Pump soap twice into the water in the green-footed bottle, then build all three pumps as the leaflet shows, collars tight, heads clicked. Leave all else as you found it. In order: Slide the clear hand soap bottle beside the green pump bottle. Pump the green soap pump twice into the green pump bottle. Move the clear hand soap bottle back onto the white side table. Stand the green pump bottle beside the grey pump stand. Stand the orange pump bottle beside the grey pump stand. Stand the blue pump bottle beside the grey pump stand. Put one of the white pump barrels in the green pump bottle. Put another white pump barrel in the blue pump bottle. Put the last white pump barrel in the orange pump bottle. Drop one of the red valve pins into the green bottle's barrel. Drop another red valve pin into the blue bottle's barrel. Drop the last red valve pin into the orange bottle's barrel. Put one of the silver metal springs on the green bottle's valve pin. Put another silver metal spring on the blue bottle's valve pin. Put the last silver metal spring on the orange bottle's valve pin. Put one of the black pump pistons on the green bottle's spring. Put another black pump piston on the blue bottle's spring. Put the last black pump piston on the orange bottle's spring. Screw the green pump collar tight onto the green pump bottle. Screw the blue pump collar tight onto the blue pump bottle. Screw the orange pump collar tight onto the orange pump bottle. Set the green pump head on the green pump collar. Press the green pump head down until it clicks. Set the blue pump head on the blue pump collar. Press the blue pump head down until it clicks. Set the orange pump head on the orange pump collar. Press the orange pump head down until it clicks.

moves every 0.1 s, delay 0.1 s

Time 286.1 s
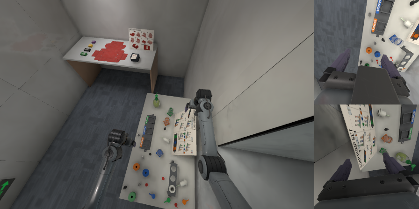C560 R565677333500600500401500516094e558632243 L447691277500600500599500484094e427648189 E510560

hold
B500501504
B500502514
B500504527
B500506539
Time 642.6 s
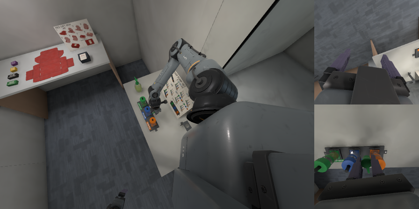C566 R490722336499600500555500416028e528597371 L448693186500600500518500598094e535650165 E420566

R461495536500505500500
R461497536500505500500
R463499535500505500500
R464499533501505500500
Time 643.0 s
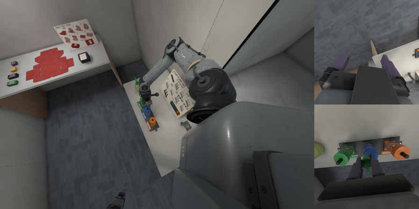C566 R472720352500600499548500412028e521597370 L448693186500600500518500598094e535650165 E420566

R468499530501505500500
R476498523500503500500
R485496516500502500500
R492498509
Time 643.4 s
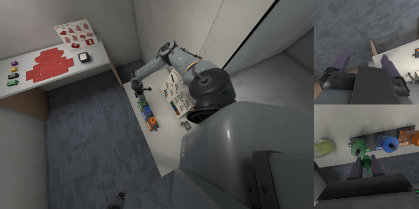C566 R461719363500600499543499410028e515599368 L448693186500600500518500598094e535650165 E420566

R496502503
R499504500
R500503500
hold
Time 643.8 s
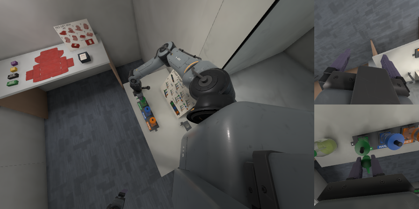C566 R458720365500600500542500409028e513600367 L448693186500600500518500598094e535650165 E420566

hold
R501502502502500496500
R503505505505500491500
R503506507506500488500
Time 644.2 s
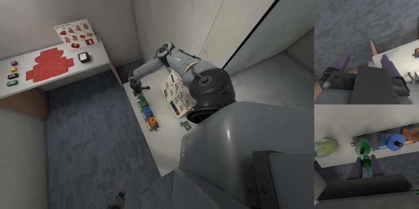C566 R459720366502600501542500409028e512600366 L448693186500600500518500598094e535650165 E420566

R504506508506500487500
R504505507506500488500
R502504505505500491500
R501504503503500495500
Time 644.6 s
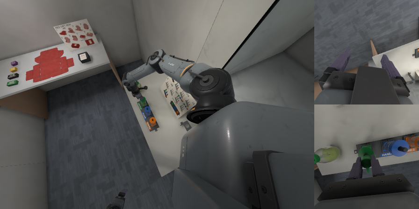C566 R460723369522597510542500409028e498606357 L448693186500600500518500598094e535650165 E420566

R500504501
R501503501499500501500
R503501501498500504500
R503501501496500509500
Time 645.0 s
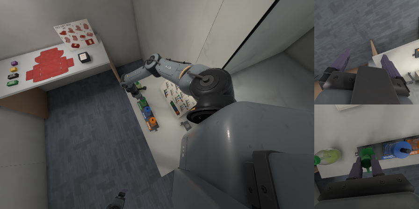C566 R461725370523597511542500409028e499606357 L448693186500600500518500598094e535650165 E420566

R502501501493500514500e531486524
R501501500492500516500
R500502500492500515500
R500503499496500509500
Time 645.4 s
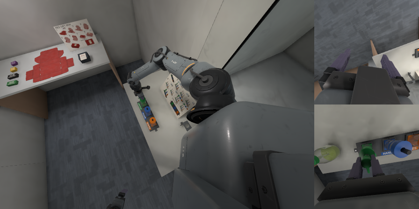C566 R461725370506600503542500409028e509602364 L448693186500600500518500598094e535650165 E420566

R500504498499500502500
R500504498500500499500
hold
hold
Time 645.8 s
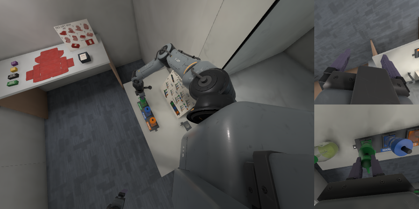C566 R461725370499600500542500409028e513601366 L448693186500600500518500598094e535650165 E420566

hold
R502507498
R503509497
R503511497
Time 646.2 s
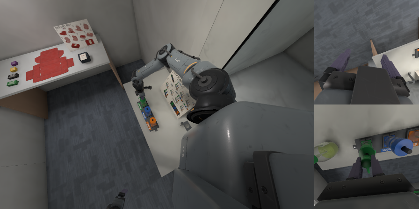C566 R461725370499600500542500409028e513602366 L448693186500600500518500598094e535650165 E420566

R504513497
R505514496500500499500
R505517495
R506518494
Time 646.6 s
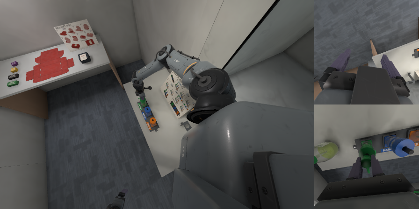C566 R461726370499600500541501409028e513603365 L448693187500600500518500598094e535650165 E420566

R507519493
hold
R507516493
hold
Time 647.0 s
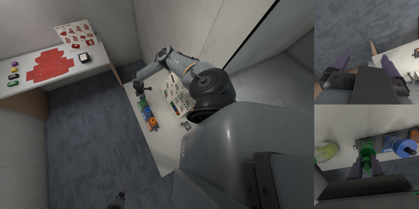C566 R461728370498600501541501409028e512604365 L448693187500600500518500598094e536650165 E420566

hold
R505510494
R504505496
R503499497
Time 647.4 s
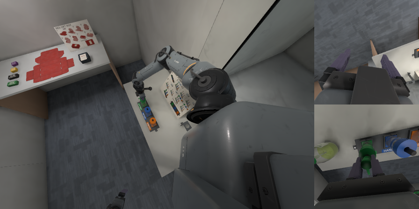C566 R461728370498600501541501409028e513603365 L448693186500600500518500598094e535650165 E420566

R502494498
R500491500
R499491501
R499494501
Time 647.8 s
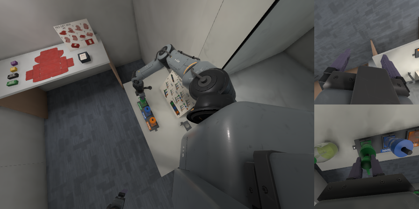C566 R461725370499600500542500409028e513602366 L448693186500600500518500598094e535650165 E420566

R499496500
hold
hold
hold
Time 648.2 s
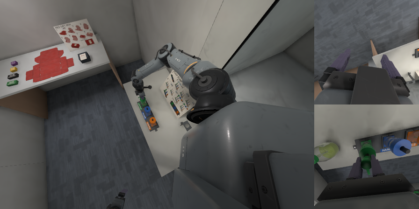C566 R461724370500600500542500409028e514601367 L448693186500600500518500598094e535650165 E420566

hold
hold
hold
hold
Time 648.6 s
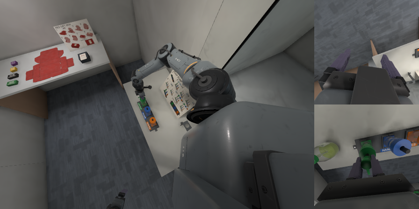C566 R461724370500600500542500409028e514601367 L448693186500600500518500598094e535650165 E420566

hold
R500503500
R500506500
R500507500
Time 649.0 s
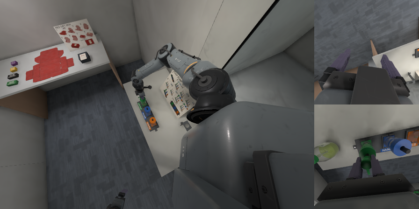C566 R461724370500600500542500409028e513601366 L448693186500600500518500598094e535650165 E420566

R500506500500500500516
R500504500
hold
hold
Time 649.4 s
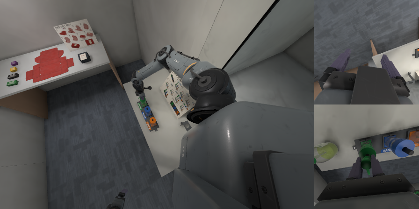C566 R461727370500600500542500409028e512603365 L448693186500600500518500598094e535650165 E420566

hold
hold
hold
hold
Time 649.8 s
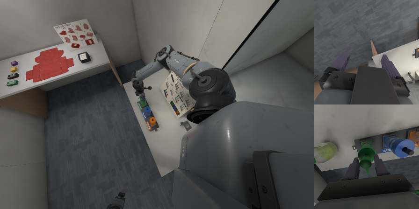C566 R461727370500600500542500409044e512603365 L448693186500600500518500598094e535650165 E420566

hold
hold
hold
hold
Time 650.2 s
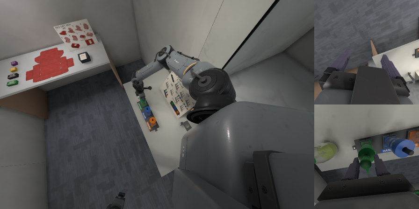C566 R461727370500600500542500409044e512603365 L448693186500600500518500598094e535650165 E420566

hold
hold
R500491500
R500482500
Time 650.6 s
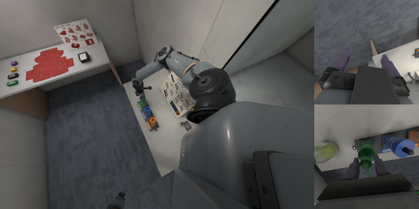C566 R461727370500600500542500409044e512603365 L448693186500600500518500598094e535650165 E420566

R500481501
R501486500
R501492500
hold
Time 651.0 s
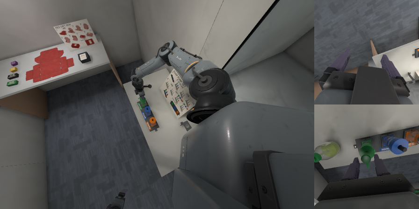C566 R461719370500600500542500409044e516598368 L448693186500600500518500598094e535650165 E420566

hold
R500501500500500500492
hold
R501500500500500500492
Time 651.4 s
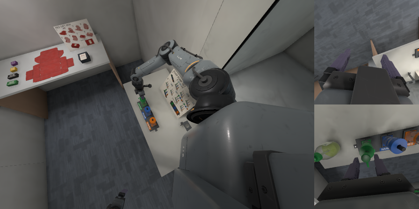C566 R461719370500600500542500409044e516598368 L448693186500600500518500598094e535650165 E420566

hold
R500500500500500500492
hold
R500500500500500500492
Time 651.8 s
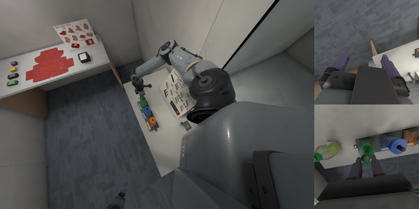C566 R462719370499600500542500409028e516598368 L448693186500600500518500598094e535650165 E420566

hold
R500500500500500500492
hold
R500500500500500499495
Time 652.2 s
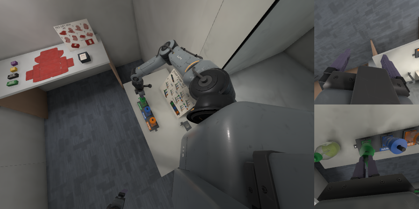C566 R462719370499600500542500409012e516598368 L448693186500600500518500598094e535650165 E420566

hold
R500500500500500500497
R500503500
R500505500
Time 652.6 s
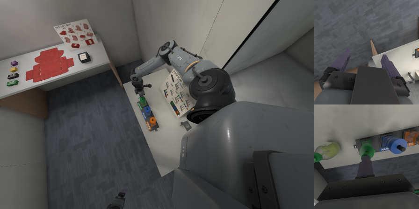C566 R462719370500600500542500409000e515598368 L448693186500600500518500598094e535650165 E420566

R500506499
R500505500
R500505500
R501507499
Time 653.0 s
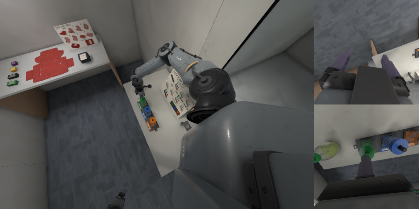C566 R461721370500600500542500409000e515599368 L448693186500600500518500598094e535650165 E420566

hold
hold
R502509499
R503510498
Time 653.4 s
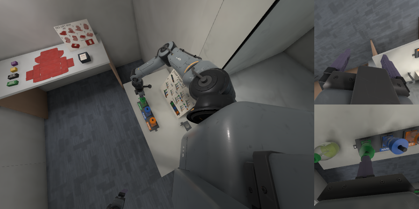C566 R461721370500600499542499409000e515600367 L448693186500600500518500598094e535650165 E420566

R504512497
R504513497
R504513497
hold
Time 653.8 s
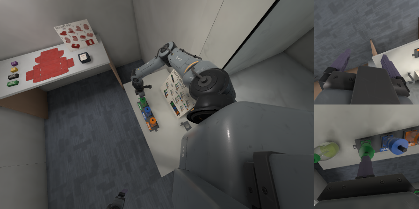C566 R461721370500600500542500409000e515600367 L448693186500600500518500598094e535650165 E420566

R504512497
hold
hold
R505513497
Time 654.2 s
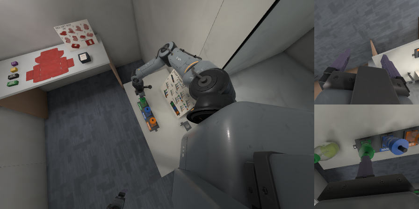C566 R462722370500600500542500409000e515600367 L448693186500600500518500598094e535650165 E420566

R505515496
R506517496
R506517496
hold
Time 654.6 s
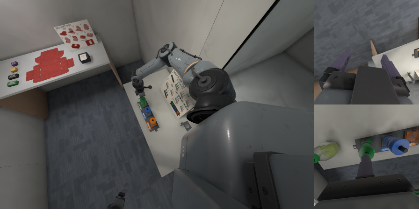C566 R462722370499600500541500409000e515600367 L448693187500600500518500598094e535650165 E420566

hold
hold
hold
hold
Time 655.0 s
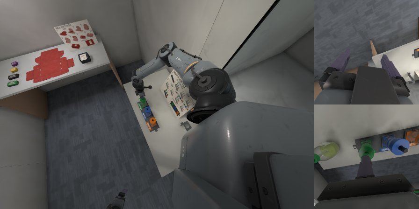C566 R462722369499600500541500409000e515600367 L448693187500600500518500598094e536650165 E420566

hold
hold
hold
hold
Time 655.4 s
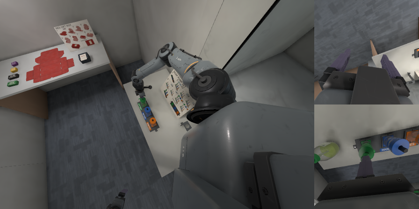C566 R462722369499600500541500409000e515600367 L448693187500600500518500598094e535650165 E420566

hold
hold
hold
hold
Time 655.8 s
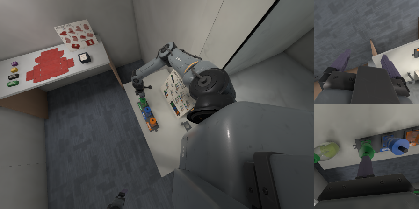C566 R462722369499600500541500409000e515600367 L448693187500600500518500598094e535650165 E420566

hold
hold
hold
hold
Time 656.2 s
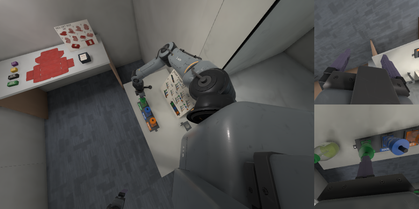C566 R462722369499600500541500409000e515600367 L448693187500600500518500598094e535650165 E420566

hold
hold
hold
hold
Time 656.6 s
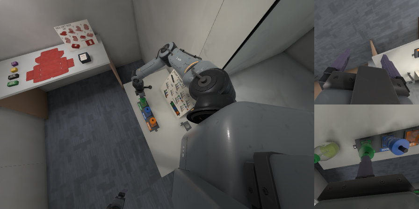C566 R462722369499600500541500409000e515600367 L448693187500600500518500598094e535650165 E420566

hold
hold
hold
hold
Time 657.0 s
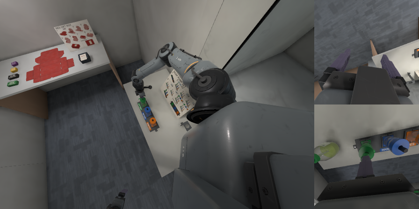C566 R462722369499600500541500409000e515600367 L448693187500600500518500598094e535650165 E420566

hold
hold
hold
hold
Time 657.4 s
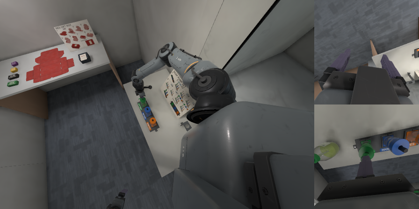C566 R462722369499600500541500409000e515600367 L448693187500600500518500598094e535650165 E420566

hold
hold
hold
hold
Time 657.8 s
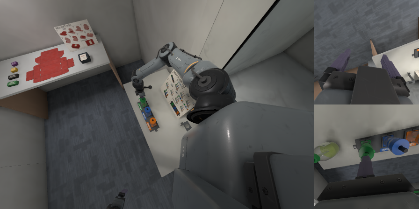C566 R462722369499600500541500409000e515600367 L448693187500600500518500598094e535650165 E420566

hold
hold
hold
hold
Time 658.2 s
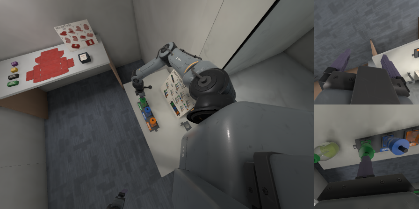C566 R462722369499600500541500409000e515600367 L448693187500600500518500598094e535650165 E420566

hold
hold
R507519495
R507521495
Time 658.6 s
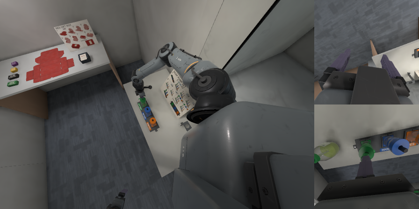C566 R462722370499600500541500409000e515600367 L448693187500600500518500598094e535650165 E420566

hold
R502502496500500500510
R502502496500500500505
hold
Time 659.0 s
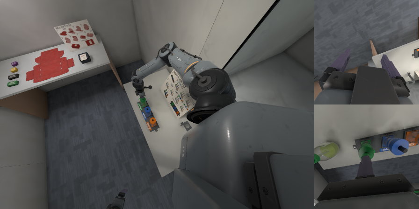C566 R462722369499600500541500409000e516600368 L448693186500600500518500598094e535650165 E420566

R500503499
hold
hold
hold
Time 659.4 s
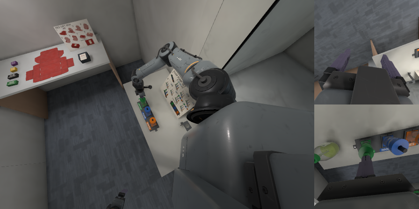C566 R462722369499600500541501409000e515600368 L448693186500600500518500598094e535650165 E420566

hold
hold
hold
hold
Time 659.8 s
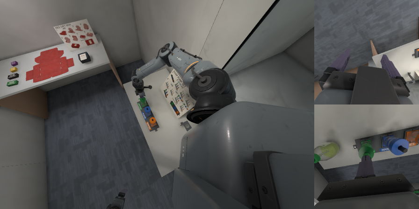C566 R462722369499600501541501409000e515600368 L448693186500600500518500598094e535650165 E420566

R501494497
R502485496499500500540
R505483494499500500540
R510488488500501500540
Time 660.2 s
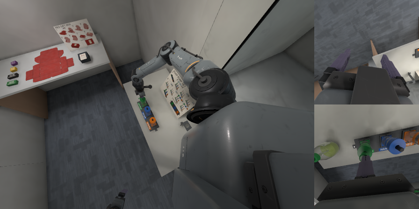C566 R462717368499600500541500409000e518597370 L448693186500600500518500598094e535650165 E420566

R515497480500501500540
R519504476500501500535
R525508470500502500500
R529509464500502500500
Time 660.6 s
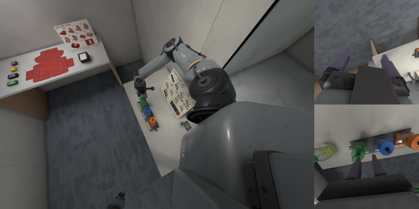C566 R468716361499600500540500408040e522596371 L448693186500600500518500598094e535650165 E420566

R531510461500502499500
R531510460499502500500
R531511459499502500500
R532512461500502500500e503508497
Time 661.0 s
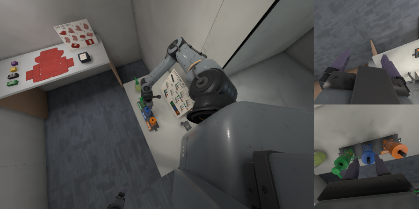C566 R481720344499600500537500407046e527597371 L448693186500600500518500598094e535650165 E420566

R531512460500502500500
R531512461500502500500
R532513461500502500500
R532513460499502500500
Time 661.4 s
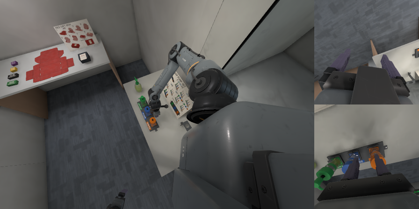C566 R495726326499600500534500406046e529602369 L448693186500600500518500598094e535650165 E420566

R531513460499502500500
R531513461500502500500
R531513461500502500500e499522487
R531513461500502500500
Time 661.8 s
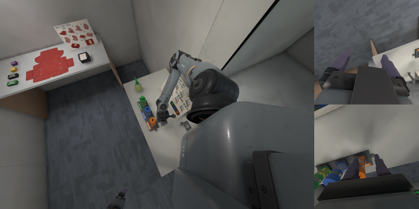C566 R510731308500600500531500405046e531611365 L448693186500600500518500598094e535650165 E420566

R531512461500502500500
R531512461500502500500
R531513461500502500500
R531513460500502500500
